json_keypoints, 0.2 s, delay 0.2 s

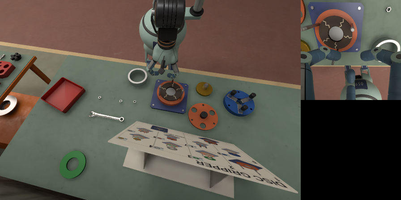R 430 -33 141, 0 0 -100, -67 -74 1, 41, tips 0 -29 133, 24 14 132, -25 14 133. Base. Camera 817 -82 614, -48 -1 -88, 1 100 -2
{"arm": {"points": [430.1, -32.9, 261.5, 450.0, -10.5, 141.3, 409.2, -56.0, 141.6], "thumb": [0.0, -28.9, 132.6], "index": [24.4, 14.1, 132.4], "middle": [-24.8, 14.4, 132.6]}, "base": [0.0, 0.0, 0.000]}

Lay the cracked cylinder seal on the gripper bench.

{"arm": {"points": [434.4, -25.3, 255.7, 454.8, -2.3, 135.7, 413.4, -48.5, 135.8], "thumb": [0.0, -29.2, 133.0], "index": [24.9, 14.4, 132.6], "middle": [-25.2, 14.8, 132.9]}}
